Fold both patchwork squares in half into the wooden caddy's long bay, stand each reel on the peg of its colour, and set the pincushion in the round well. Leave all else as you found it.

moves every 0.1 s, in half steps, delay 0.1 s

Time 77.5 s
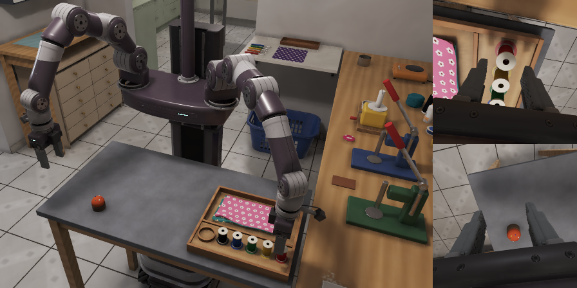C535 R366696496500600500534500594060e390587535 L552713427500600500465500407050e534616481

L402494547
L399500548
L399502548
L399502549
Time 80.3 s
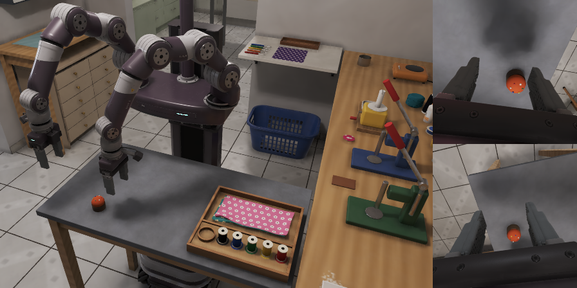C535 R366696496501600500534500594060e390587535 L421713486500600500465500406072e457602512

hold
L504500500
L505500498
hold
hold
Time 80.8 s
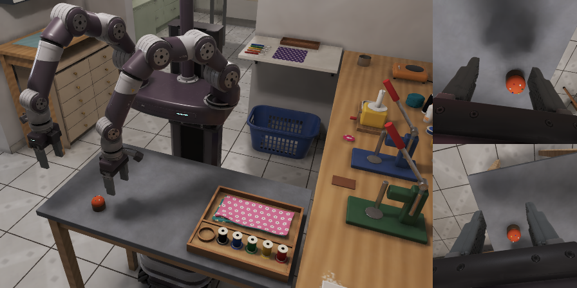C535 R366696496501600500534500594060e390587535 L421713486500600500465500407072e457602512

hold
R484498514 L462498496
R468498528 L420498489
R462498530 L412500489
R467498526 L421500491
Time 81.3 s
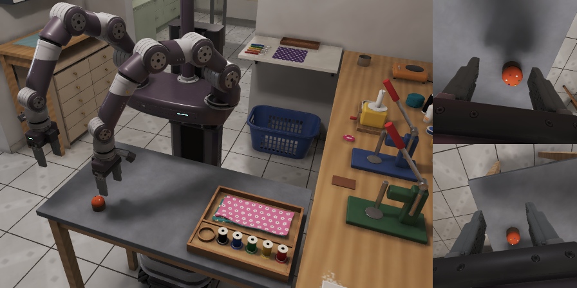C535 R363696498501600500535500594060e388587537 L416713485500600500465500406072e453607512

R483498516 L455498495
hold
R505496503
hold
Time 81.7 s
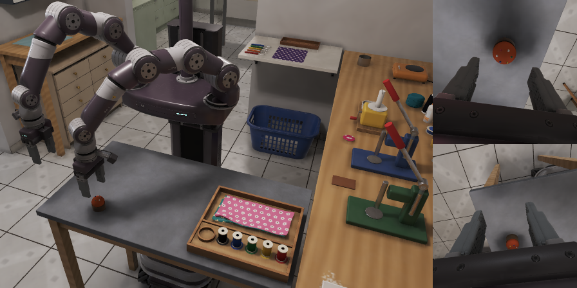C535 R357696502501600500534500594060e385587539 L402713483501600500465500406072e448613512

R502498501499500502500
hold
L502512501
L504536500
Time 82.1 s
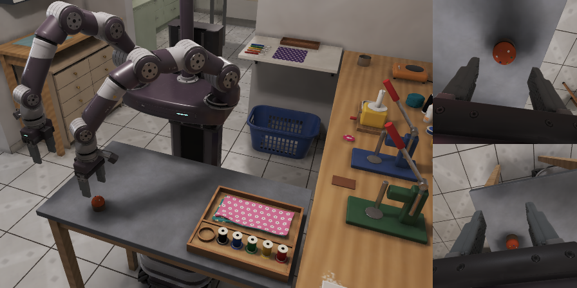C535 R357696502500600500534500594060e386586539 L402713483500600500465500406072e448613512

L505554498
L504558500
L504554502
L504548502
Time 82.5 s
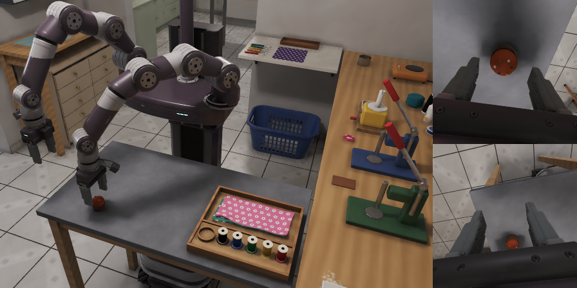C535 R357696502500600500534500594060e386586539 L402724483500600500465500406072e447621511

L504534502
hold
hold
hold
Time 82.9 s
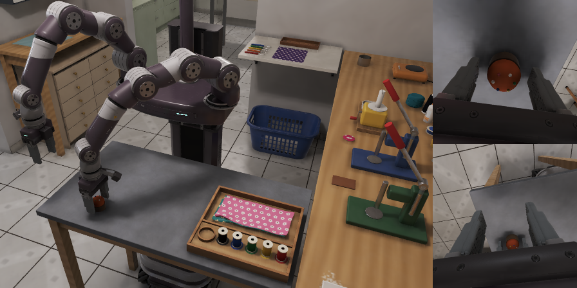C535 R357696502500600500534500594060e386586539 L402732483500600500465500406072e446628510

hold
L502498501500500500469
hold
hold
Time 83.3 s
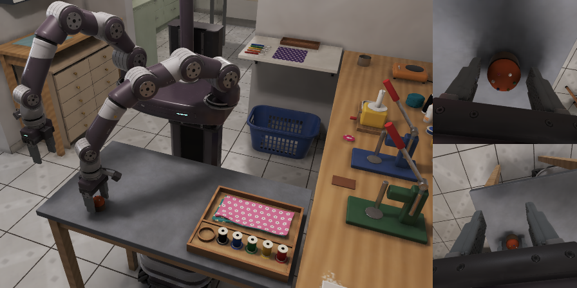C535 R357696502500600500534500594060e386586539 L402731483500600500465500406052e446627510

hold
L502480501
L502446501500500500496
L506418501
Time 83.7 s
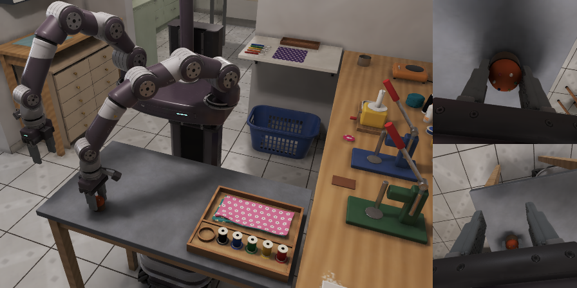C535 R357696502500600500534500594060e386586539 L402730483500600500465500406044e446626511

L512400499
L532408490
L564434476
L589464467
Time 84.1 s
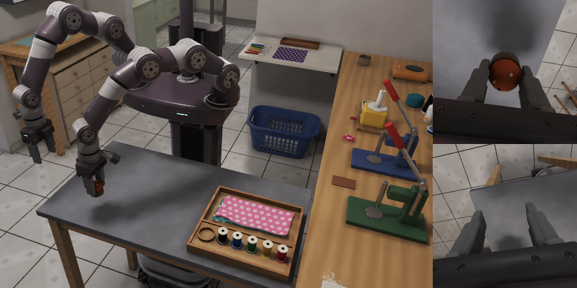C535 R357696502500600500534500594060e386586539 L405711481500600499465499406044e450610512

L602488462
L605500461
L604502463500500500500
L604502463
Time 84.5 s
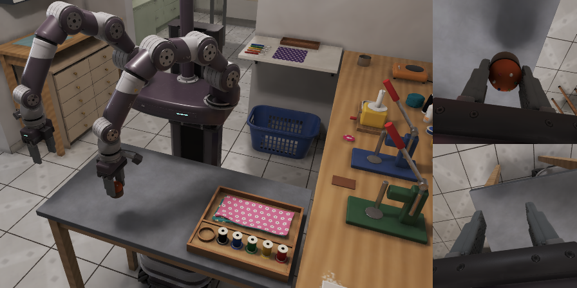C535 R357696502500600500534500594060e386587539 L426707474500600500465500406044e462600507

L604502463
L607504462
L605504461
L605504461
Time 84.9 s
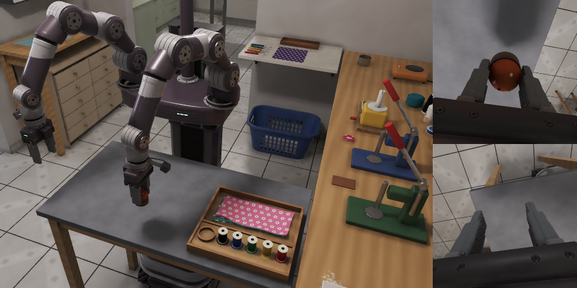C535 R357696502500600500534500594060e385586539 L448708465499600500464500407044e474597501

L604504463
L604504463
L605502461
L605504461
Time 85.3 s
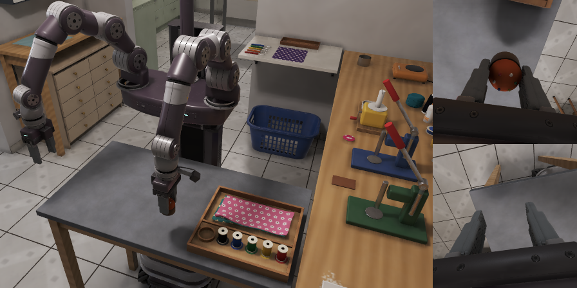C535 R357696502500600500534500594060e385586539 L470709457499600501464500407044e487596495

L602504462
L593504467
L576502474
L552500482
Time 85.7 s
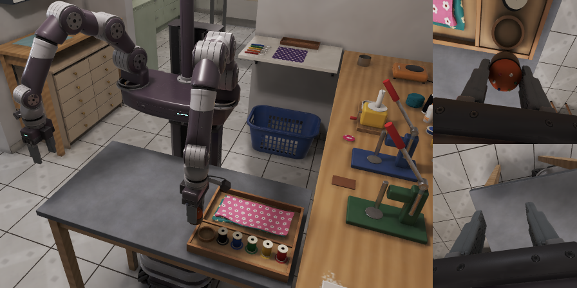C535 R357696502500600500534500594060e385586539 L490710449499600501464500407044e500597490

L523500494
hold
hold
hold
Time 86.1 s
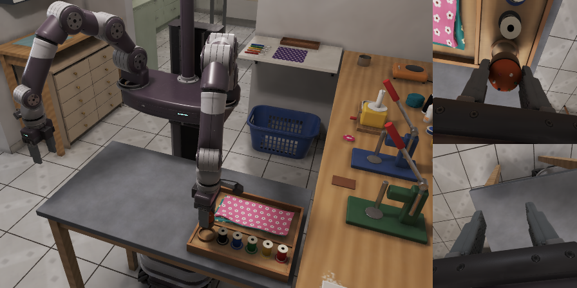C535 R357696502500600500534500594060e385586539 L499710446500600500465500406044e504598489

L502498501
L502510501
L501530503
L501538503
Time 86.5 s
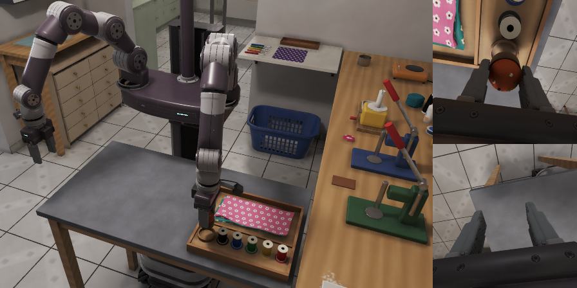C535 R357696502500600500534500594060e385586539 L499711446500600501465500407044e504599488

L501532503498500499500
L503526504
L501522503
L501522503
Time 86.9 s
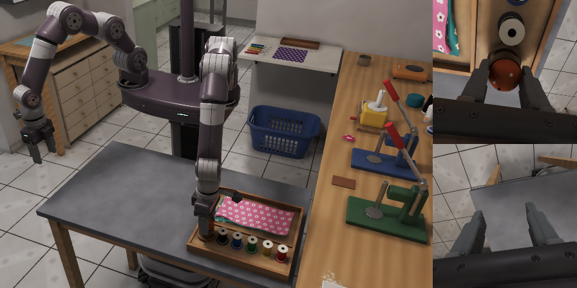C535 R357696502500600500534500594060e386586539 L499719446500600500464500407044e503605486

L501522503
L501516503
hold
hold
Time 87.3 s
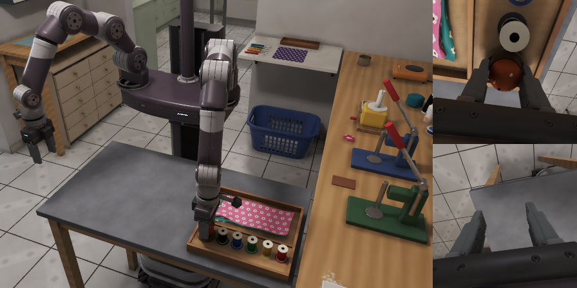C535 R357696502500600500534500594060e385586539 L499724446500600500464500407044e503608484

hold
hold
L501498503500500500518
hold
hold
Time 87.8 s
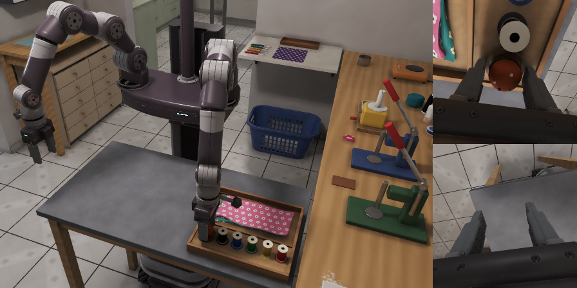C535 R357696502500600500534500594060e385586539 L499724446500600500464500407062e503608484

L500498500
L500494500
L502466501
L504436500
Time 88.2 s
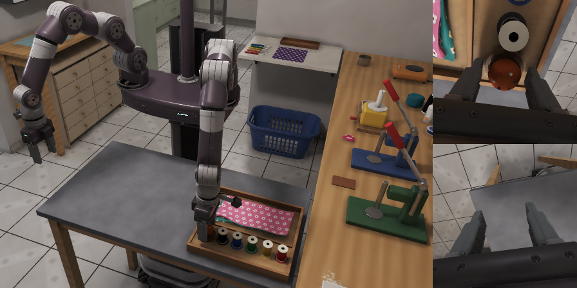C535 R357696502500600500534500594060e385586539 L499723446500600500464500407062e503608484

L521420495
L539416489500500500523
L561424482
L576436474
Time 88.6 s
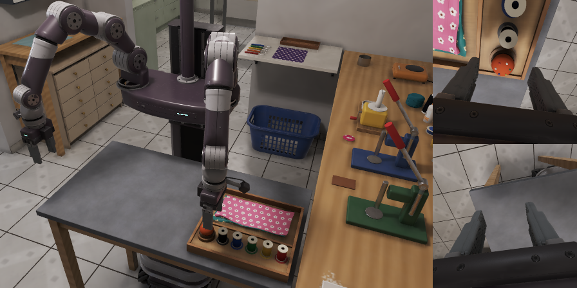C535 R357696502500600500534500594060e385586539 L505706444500600499464499407085e506597489

L582442472
L582444472
L581442474
L578444475
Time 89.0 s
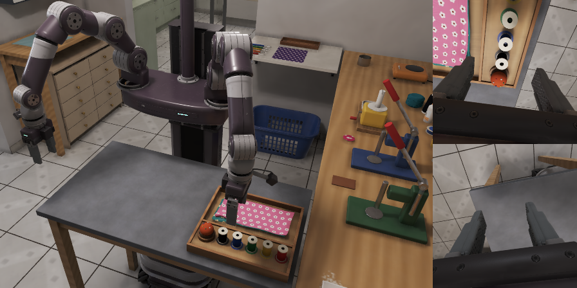C535 R357696502500600500534500594060e385587539 L522693438500600500465500406085e516592491

L567454478
L548466484500500500500
L526480493
hold
